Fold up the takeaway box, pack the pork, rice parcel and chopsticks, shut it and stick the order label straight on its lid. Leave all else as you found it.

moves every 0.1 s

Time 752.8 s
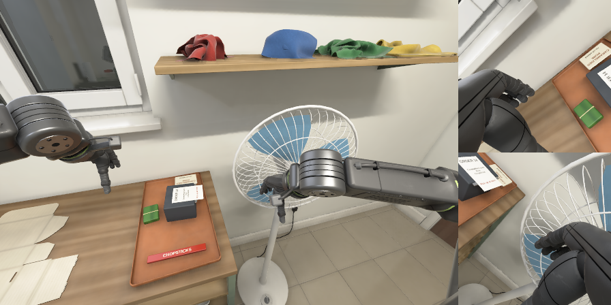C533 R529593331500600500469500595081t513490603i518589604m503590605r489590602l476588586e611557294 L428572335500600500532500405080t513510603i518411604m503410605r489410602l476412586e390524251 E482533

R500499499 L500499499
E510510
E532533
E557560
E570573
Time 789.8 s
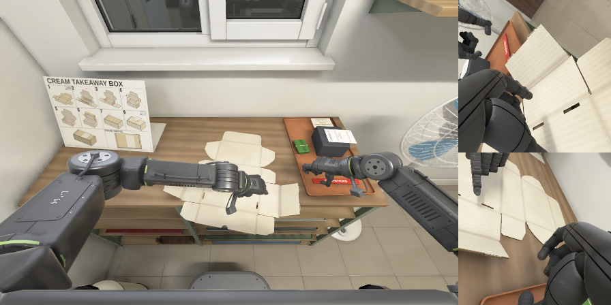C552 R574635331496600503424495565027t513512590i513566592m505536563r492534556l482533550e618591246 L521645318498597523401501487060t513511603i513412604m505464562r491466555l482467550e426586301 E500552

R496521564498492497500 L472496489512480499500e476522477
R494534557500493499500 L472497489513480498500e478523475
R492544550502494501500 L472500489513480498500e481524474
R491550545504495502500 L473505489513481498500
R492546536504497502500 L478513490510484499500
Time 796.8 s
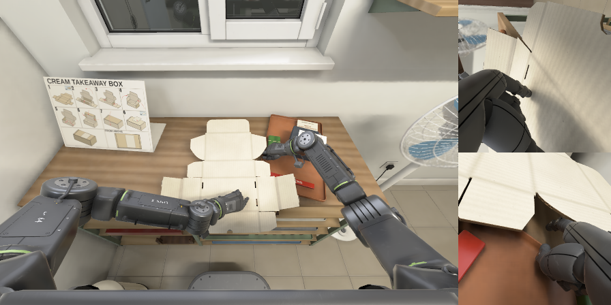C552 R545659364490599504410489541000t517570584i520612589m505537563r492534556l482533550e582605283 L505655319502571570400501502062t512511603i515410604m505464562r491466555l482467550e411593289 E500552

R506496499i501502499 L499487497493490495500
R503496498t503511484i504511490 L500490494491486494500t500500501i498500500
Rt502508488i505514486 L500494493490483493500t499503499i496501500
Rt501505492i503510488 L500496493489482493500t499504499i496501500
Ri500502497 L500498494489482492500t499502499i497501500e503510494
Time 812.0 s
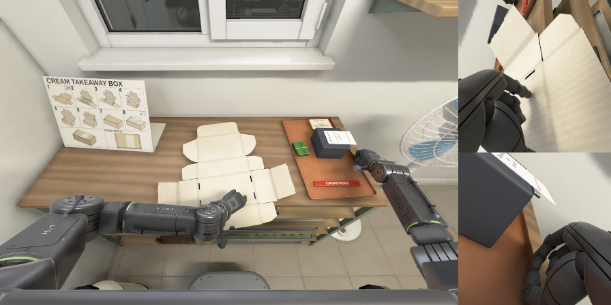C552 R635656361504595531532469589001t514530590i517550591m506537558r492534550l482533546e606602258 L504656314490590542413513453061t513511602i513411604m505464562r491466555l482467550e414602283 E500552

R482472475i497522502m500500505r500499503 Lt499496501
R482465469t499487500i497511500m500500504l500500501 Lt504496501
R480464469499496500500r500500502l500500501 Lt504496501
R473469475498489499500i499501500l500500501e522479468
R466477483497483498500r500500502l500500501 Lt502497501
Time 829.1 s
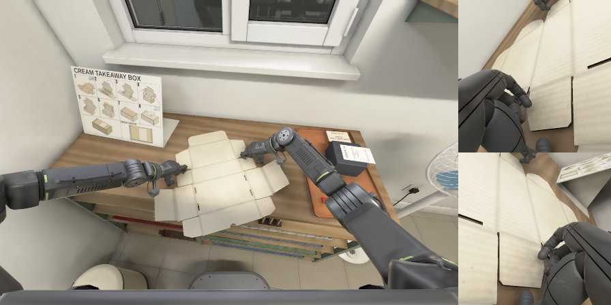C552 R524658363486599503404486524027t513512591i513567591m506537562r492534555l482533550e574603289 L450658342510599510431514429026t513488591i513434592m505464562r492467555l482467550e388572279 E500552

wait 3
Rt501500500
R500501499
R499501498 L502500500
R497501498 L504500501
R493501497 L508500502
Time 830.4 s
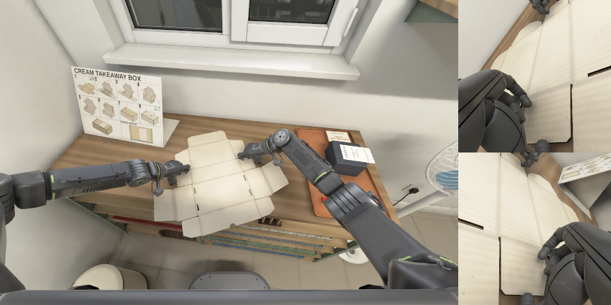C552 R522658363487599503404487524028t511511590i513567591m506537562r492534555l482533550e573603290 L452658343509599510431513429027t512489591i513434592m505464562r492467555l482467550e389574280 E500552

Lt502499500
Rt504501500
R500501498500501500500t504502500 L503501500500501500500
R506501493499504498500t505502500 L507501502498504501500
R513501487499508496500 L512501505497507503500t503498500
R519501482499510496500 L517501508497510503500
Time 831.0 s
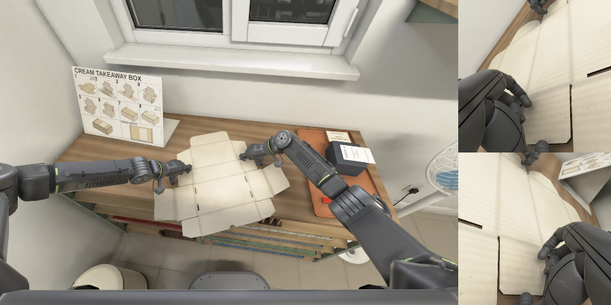C552 R524658361490599503405490529028t513511591i513567591m506537562r492534555l482533550e577603288 L454658343508599507428511432027t512489591i513434592m505464562r492467555l482467550e392571284 E500552

R522501479499512497500t504503499 L520501510498511502500
R523501478499512499500 L521500511499512501500
R522500477499513500500 L521500512500512501500t504497500
R521500477500513501500t504503499 L520500513501513501500e546476535
R519500477500512501500t504503499 L520500512501512501500t505496499e537487524
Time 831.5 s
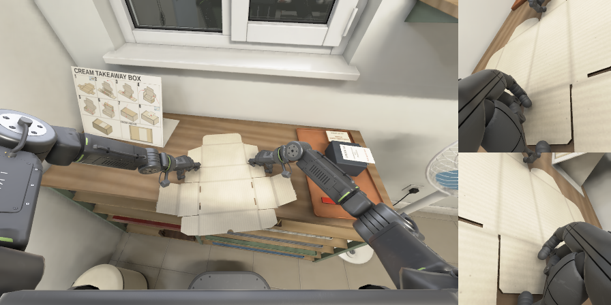C552 R533658353493600504411492544028t513512591i513567591m506537562r492534555l482533550e588606278 L461658348507600505417509445028t512489591i513434592m505464562r492467555l482467550e407558300 E500552

R513500483500509501500t504503499 L515500507500509500500t505496499e524496514
L510500503t505495499
R501500494
hold
hold
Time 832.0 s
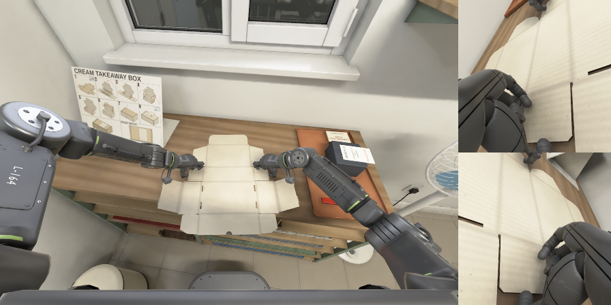C552 R537659349493600505413491549027t513512591i513567591m506537562r492534555l482533550e593606272 L464659349507600504414508450027t513488591i513434592m505464562r492467555l482467550e412557303 E500552

hold
Rt503503499 B500501499
B498510489
B496524472
Lt503495499 B494536458
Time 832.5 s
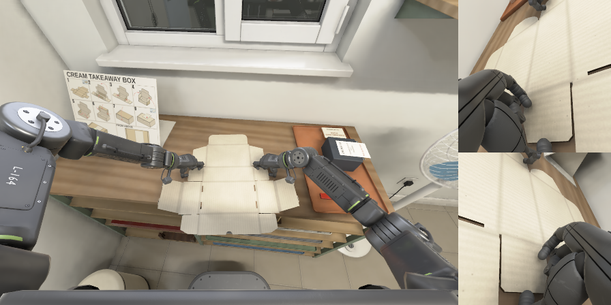C552 R536659349492600504413491549027t513513590i513567591m506537562r492534555l482533550e593606274 L463659349507600504414508450027t514488591i513434592m505464562r492467555l482467550e411557302 E500552

B494539455
B495532463
Rt504503499 B497517480
Lt503496499
Rt504503498
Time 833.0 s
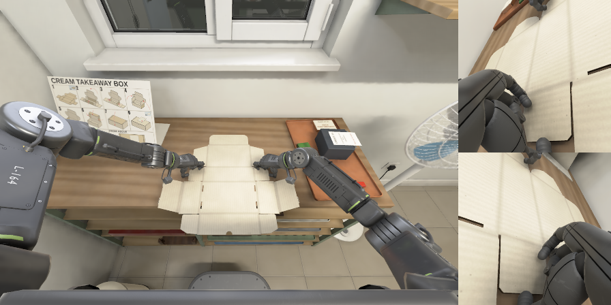C552 R537659349493600504413491549027t513512591i513567591m506537562r492534555l482533550e594606272 L464659349507600504414509450026t513488591i513434592m505464562r492467555l482467550e413557304 E500552

hold
hold
hold
hold
hold
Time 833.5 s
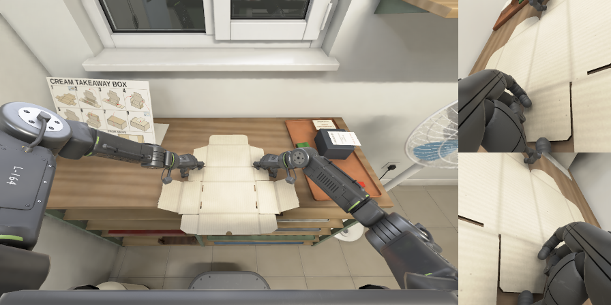C552 R537659349493600504413491549027t513512591i513567591m506537562r492534555l482533550e593606272 L464659349508600504414509450026t513487591i513434592m505464562r492467555l482467550e412557303 E500552

hold
R503489499502500503500 L496492499502500497500t503501500i500495500
R510479500503500505500 L491484497503500495500t503507507i500487507
R524475507502501504500 L497475491505499497500t502513513i500484513
R538478515501502501500t499500500 L509471482506499500500t499518512i500487511
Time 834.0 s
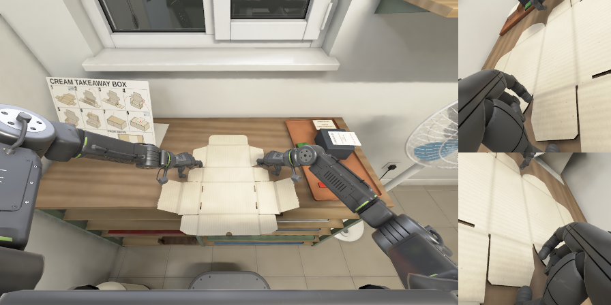C552 R541653350489599506414487549025t517515589i513567591m506537562r492534555l482533550e596605270 L463654347511599508414513450043t516497601i513418602m505464562r492467555l482467550e407556301 E500552

R550488523499502498500t497498501 L528475471508499504500t498516506i500492505e461524468
R558498528498502497500 L540482463510499506500t497510500i500495500
R561504531498502496500 L546486459512499508500
R559506530498502496500 L547487459513498508500
R544504521 L549488459514497508500
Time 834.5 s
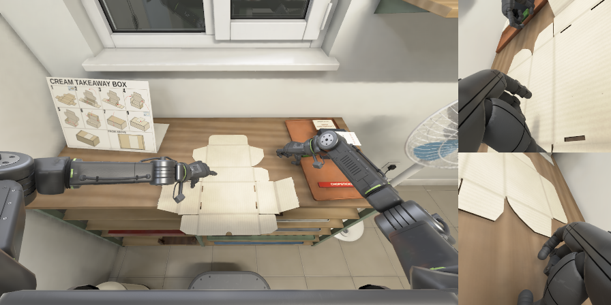C552 R563653361493600504415492552027t514513590i513567591m506537562r492534555l482533550e597599277 L479648333501598520413511451060t513510603i513411604m505464562r492467555l482467550e396571289 E500552

R525502512 L551490458514497508500e520542499
L552491457514498507500e531539506
L552492456513498507500e539537510
L548497459512498507500e543537510
L541505464511498506500e543535507
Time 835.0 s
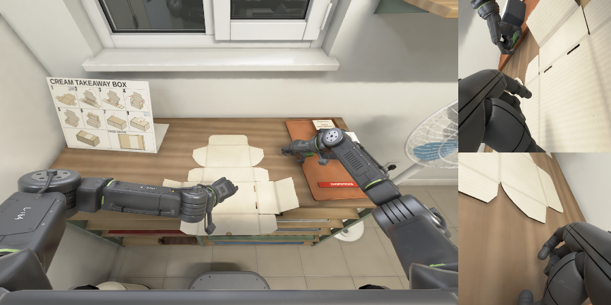C552 R567654364494600504415493552027t514513590i513567591m506537562r492534555l482533550e596598280 L498646317490592537414511451060t513510603i513411604m505464562r492467555l482467550e407587290 E500552

L528516475
L515523486
L505524494502500501500
L501520497
L500516498
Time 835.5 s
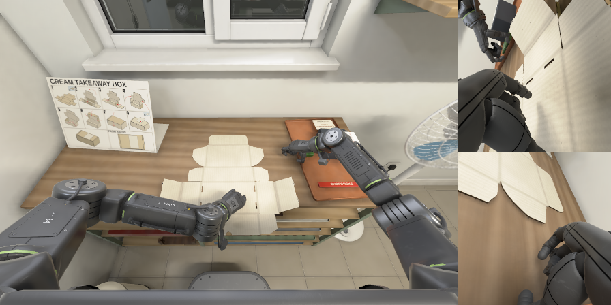C552 R567654364494600504415493552027t514513590i513567591m506537562r492534555l482533550e596598280 L504654313487590542414511450060t513510603i513411604m505464562r492467555l482467550e416596289 E500552

L500513499
hold
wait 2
Lt502500500
hold
hold
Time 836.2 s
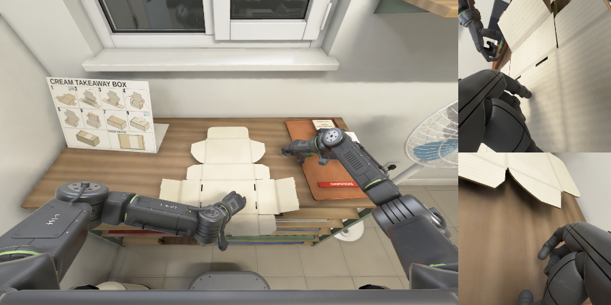C552 R567654364494600504415493552027t514513590i513567591m506537562r492534555l482533550e596598280 L504656313487590542414510450061t511511603i512411604m505464562r492467555l482467550e417598289 E500552

Lt503499500
Rt501505504i505493504
Rt502520501
Rt502529498i503496504 Lt504499501i501500500
Rt504532492i502516502
Rt505531487i502517502 Lt504498500
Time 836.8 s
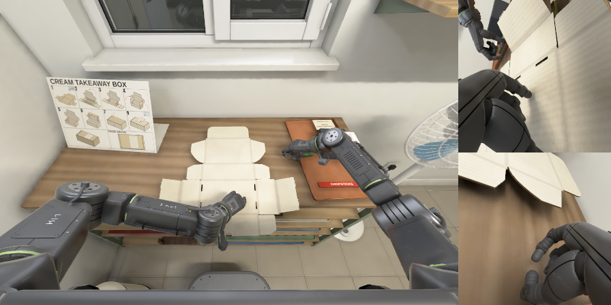C552 R567654364494600504415493552000t516539590i518565597m506537562r492534555l482533550e596598280 L504656313487590542414510451061t512511603i513411604m505464562r492467555l482467550e417598289 E500552

Rt506527484i502517501 Lt504497500
Rt504519485i501517498
Rt503513487i501517496 Lt505497501i500501500
Rt501509493i501517495 Lt504496501
Rt500505498i501515494 Lt506496501
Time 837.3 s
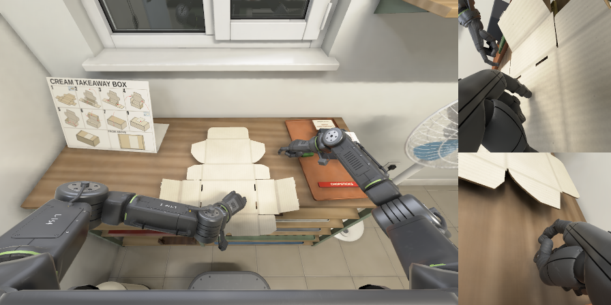C552 R567654364494600504415493552000t522568572i520594594m505537562r492534555l482533550e596598280 L504656313487590542414510451060t512510602i513411603m505464562r492467555l482467550e417598289 E500552

Rt500502501i501511495 Lt504496501i500502501
Ri501509497 L499501499t505497501i500504501
Ri501506498 Lt501497500i500505501
Ri500505498 Lt503497500i500505501
Ri500505498 Lt501497501i500505502
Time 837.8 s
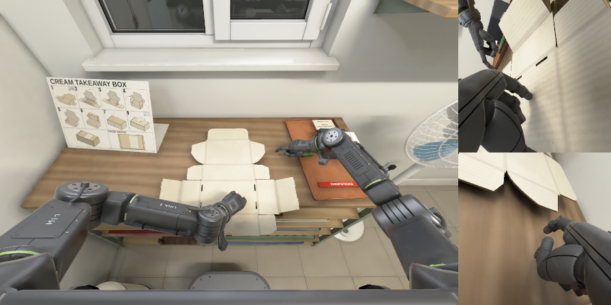C552 R567654364494600504415493552000t522570573i521609589m505537562r492534555l482533550e596598280 L504656313487590542414510451058t512510602i513414604m505464562r492467555l482467550e417598289 E500552

Ri500505498 Lt505497501i501505502
Ri501505498 Li501506501
Ri501505497 Lt504497501i501506501
Ri501505496 Lt503496501
Ri500505496 Lt501496501
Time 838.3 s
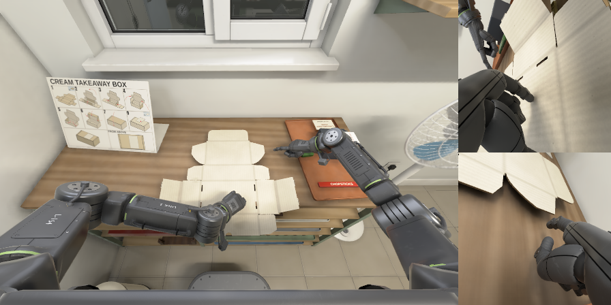C552 R567654364494600504415493552000t522570573i522617584m505537562r492534555l482533550e596598280 L504656313487590542414510451057t512510602i513418605m505464562r492467555l482467550e417598289 E500552

Ri500503497 Lt505497501
Lt504497501i500504501
Li501505501
L499502500t501496501
Lt505497501
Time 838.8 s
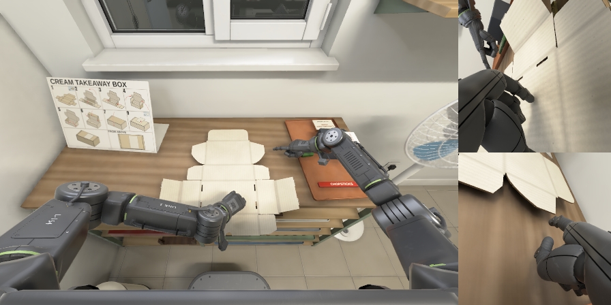C552 R567654364494600504415493552000t522570573i522620581m505537562r492534555l482533550e596598280 L504656313487590542414510451056t512510602i513419605m505464562r492467555l482467550e417598289 E500552

R496504499 L499502500500500499500t504497501i501505501
R489512500501498502500 L499502500501500497500
R480518501501496502500 L499502500502499496500t503496500
R473518502501495503500 Li501505501
R467514502501494502500
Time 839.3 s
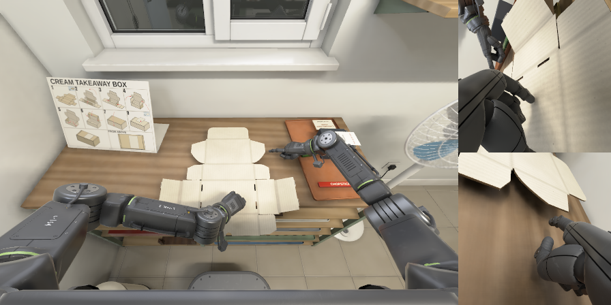C552 R562658364492600504413491549000t522570573i522620581m505537562r492534555l482533550e592600282 L504656313489590543414513450055t512509602i513420606m505464562r492467555l482467550e416598288 E500552

R463507501501494501500 Lt501497501
R460502501501493500500 Lt504497501
R460498502501493500500
R458497502500493500500 L499503500500500503500t503497501
R458497502500493500500i501501499 L499503500500500510500
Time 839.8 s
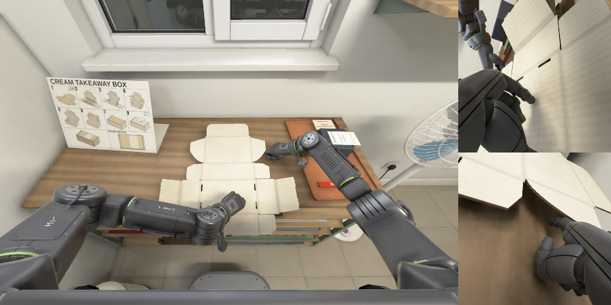C551 R547660365491599505409489541000t522570573i522620582m505537562r492534555l482533550e584602285 L504656313490590543414514450053t514508602i513421606m505464562r492467555l482467550e416598288 E500552

R465497501500494500500 L499504501501502515500t503499501
R477498501i501501499 L499504503504506516500e516493515
L498505505506511514500t502502501
Ri499500500 L497505505507515510500t499503500i503503501
Ri498499501 L495505507508517507500t497502500i504502501
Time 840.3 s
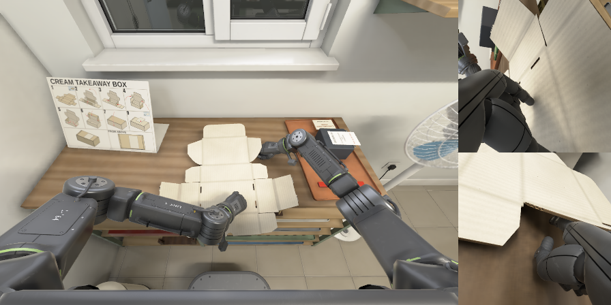C551 R538659366490599504407489536000t522570573i523621580m505537562r492534555l482533550e579602288 L504655314480584551409503459054t517510604i511422606m505464562r492467555l482467550e420596292 E500552

Ri498498502 L494506507509518505500t496501499
Ri498498502 L494506508509519504500i505501501
Ri500498502 L495506508509519504500t498500500i505500501
Ri501500500 L495506509509519505500
Ri503501498 L495506509509519505500i505499500e493486505
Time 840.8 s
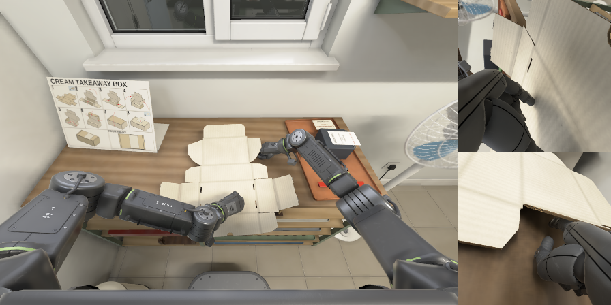C551 R538659366490599504407490536000t522570573i521619583m505537562r492534555l482533550e580602288 L503655317493575565401503485055t512511603i512422607m505464562r492467555l482467550e415592293 E500552

Ri504503496 L495505508508516505500t501499500i506498499
Ri504504496 L496505506i506497499
Ri503502499 L497505504502505503500
Ri501500500 Li506499501
Ri498498502 Li506500501
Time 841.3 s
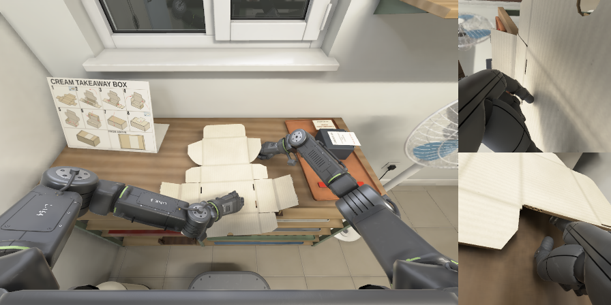C551 R538660366490599504407490536000t522570573i525621580m505537562r492534555l482533550e580602288 L502656318501570571400502499056t512510603i512419605m505464562r492467555l482467550e413589293 E500552

Ri495498502 Li506501501
Ri494498501 Lt501500500
Ri495500500 Li506502501
Ri498501498
Ri502504496 Lt502499500
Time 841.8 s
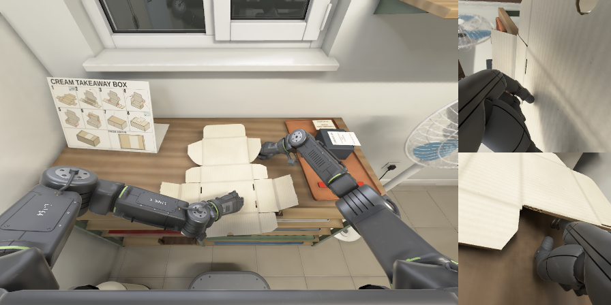C551 R538660366490599504407490536000t522570573i518619582m505537562r492534555l482533550e580602288 L502656319501570571400502500056t512511603i513419605m505464562r492467555l482467550e413589293 E500552

Ri506504495 Lt502498500
Ri509503496 Li506503501
Ri511502497 Lt502497500
Ri510499500 Lt503497501
R498498499500499500500i505497503 Lt503497501
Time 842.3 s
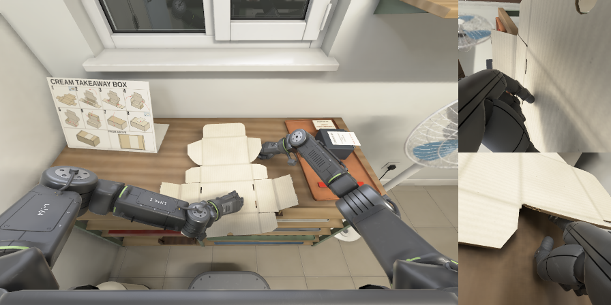C551 R538660366490599504408489537000t522570573i529622579m505537562r492534555l482533550e580602288 L502656319501570571400502500055t513509602i513420606m505464562r492467555l482467550e413589293 E500552

R492491496500494500500i497496506
R485481493500488499500i490496505 Li506504501
R486472485501484501500i486498502
R492467476501484503500i487501497
R499467466501484503500i494506491e530498485 L499506501
